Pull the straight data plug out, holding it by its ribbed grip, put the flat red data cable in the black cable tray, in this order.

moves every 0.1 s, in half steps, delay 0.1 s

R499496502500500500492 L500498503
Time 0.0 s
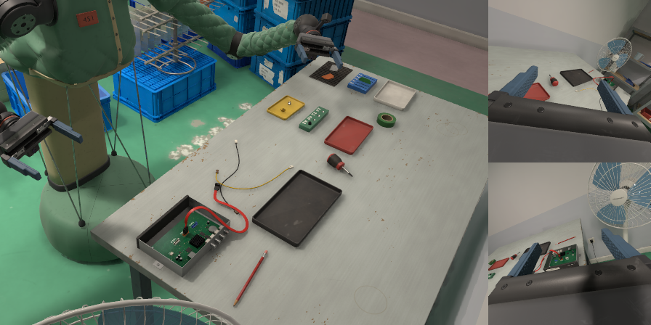C540 R419663438587507451450516415110e255702491 L576671576514507401403482485110e511734720

R512502505500500503500
R532510506504500508480
R552520507504502514500
R566528509506502518500
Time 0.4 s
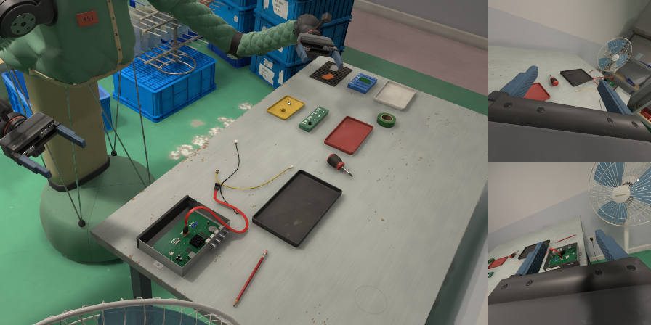C540 R425666438586513451449515415090e259697485 L576671576514507401403482485110e511734720

R565530510506500518487
R548522509506500515500e534412435
R535518508504500511500e528422448
R530516507502500510500e532440456
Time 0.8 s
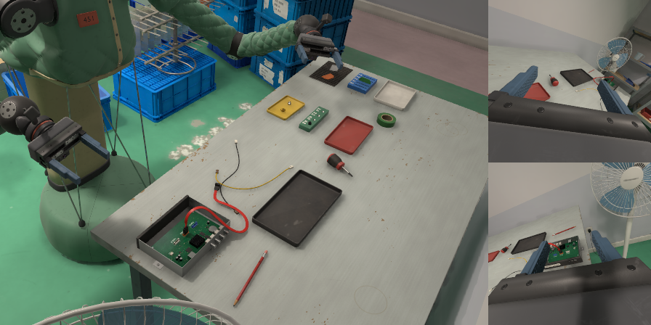C540 R435671439584523451447512416077e265686474 L577672575514507401403482485110e511734720

R529518506502500510500e540476466 L497496503
R533518504504502511487e550522472
R537524505505502512500e565568479 L499498502
R542524507504500511500e577596487
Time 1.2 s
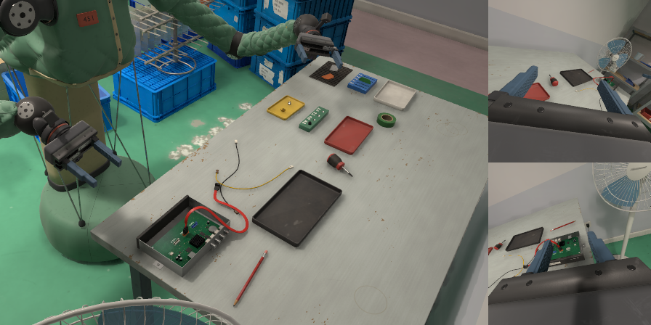C540 R442676440581530450445510417064e272680467 L576671575514507401403482485110e511733720

R543526508504500511487e585604493
R552534510506500515500e596596489
R566546512507500519488e609578482
R576556512506500521500e619570483
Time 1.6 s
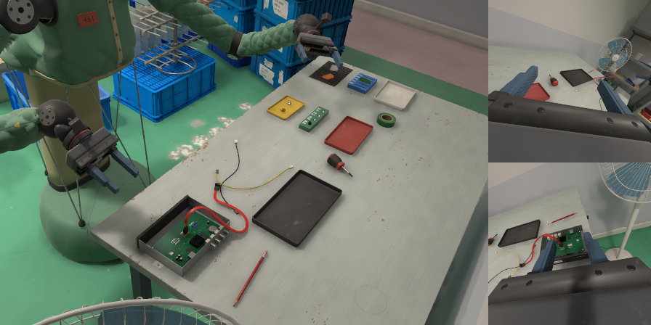C540 R453683441578540452445508417042e288699465 L576671576514507401403482485110e511733720

R581562513506502524495
R573562512507502522500
R568558510507502519500
R556550508504502517500
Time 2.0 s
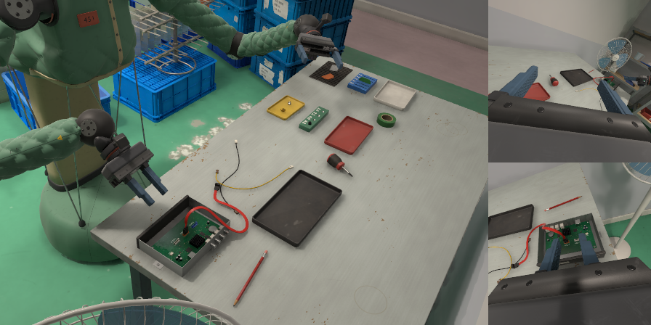C540 R471698443569555453443502418034e315712462 L577672575514507401403482485110e511733721

R545542509504500514500
R526526506504500508500
R510510503e525516505
hold
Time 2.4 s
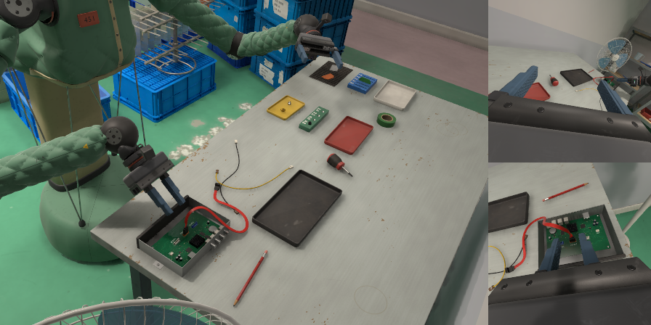C540 R478705445565561454442500418034e324715462 L577672576514507401403482485110e511733721

hold
hold
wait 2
R496496499
R494494500
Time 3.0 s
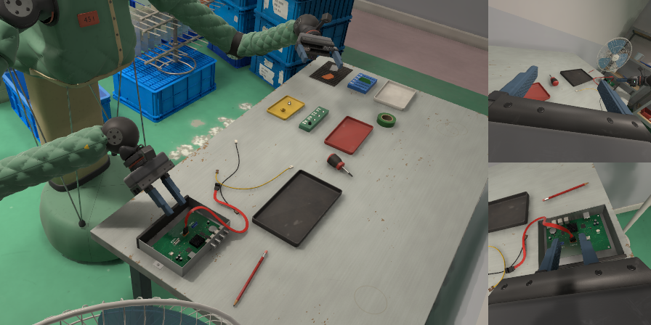C540 R478705445565561454442500418034e325716462 L577671576514507401403482485110e511733721

hold
hold
R498502499
R504524495
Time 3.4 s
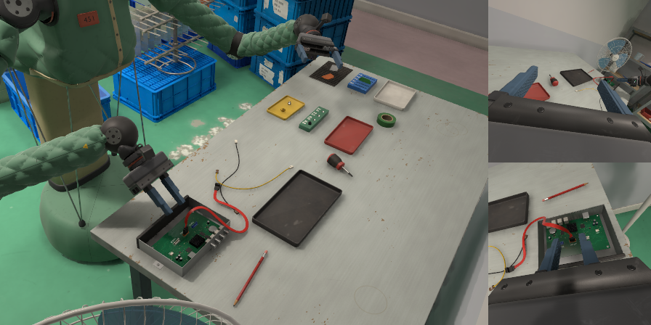C540 R477704445565561454442500418034e324716462 L576671576514507401403482485110e511733721

R509544492
R515550489
R519542484500498500496
R520528486e523522509
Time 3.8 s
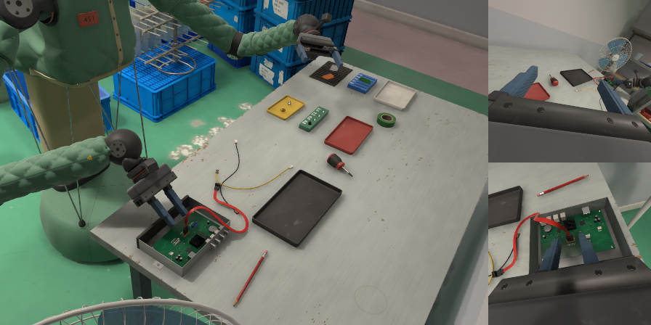C540 R481714442565561455443500418034e325719464 L576671576514507401403482485110e511733721

R519518487498500499492e526520509
R516510490
R509502492
R504500495500500500500
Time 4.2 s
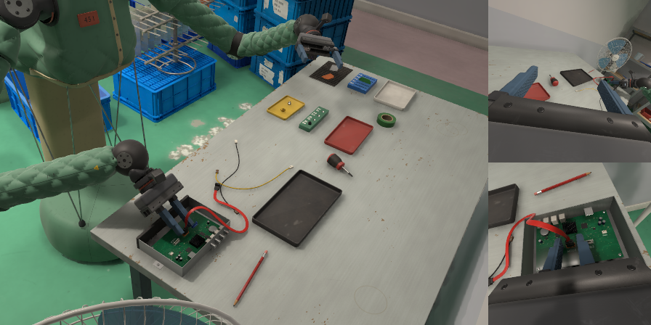C540 R484718439565561454443500418026e328721465 L576671576514507401403482485110e511733721

hold
R499496502
R499496502500500500474
hold
hold
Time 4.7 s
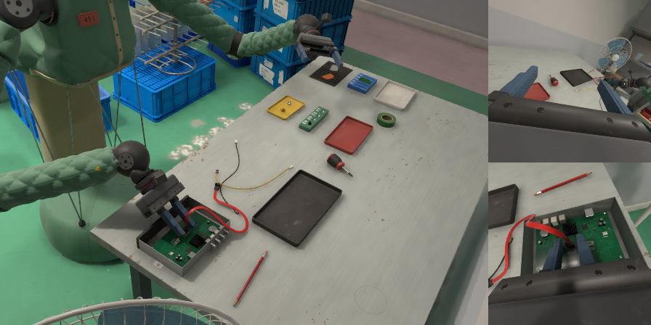C540 R484718439565561455443500418026e328721465 L576671576514507401403482485110e511733721

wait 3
R497494500
R497488500
R497482500
R497474500
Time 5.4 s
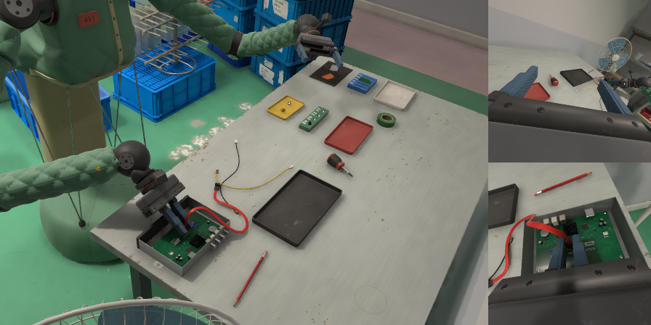C540 R485718439565562455443500418013e329721464 L577672576514507401403482485110e511733721

R497464500 L497496503
R500460500
R509458502
R516458503
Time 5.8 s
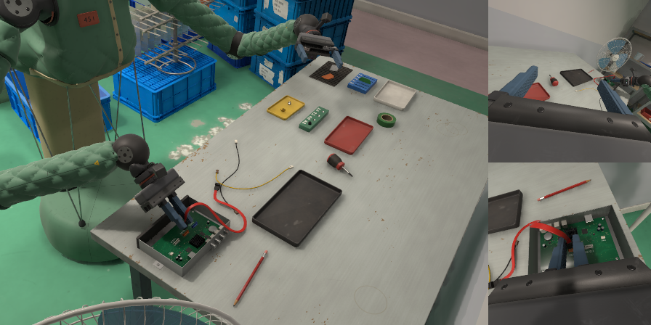C540 R484712439565561454443500418013e329719463 L576671576514507401403482485110e511733721

R513472503e533504499
hold
hold
hold
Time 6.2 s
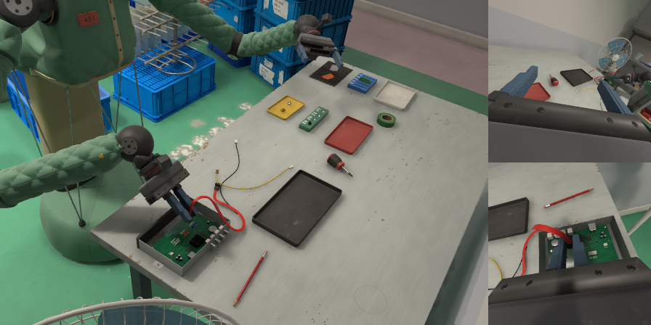C540 R487707440565561455443500418013e334718462 L577672576514507401403482485110e511733721

hold
hold
R502496501
hold
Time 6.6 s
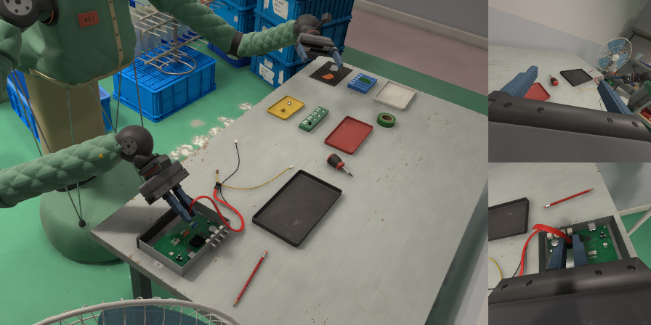C540 R487707440565561455443500418013e334718462 L577672576514507401403482485110e511733721

hold
hold
R513466516
R525436532
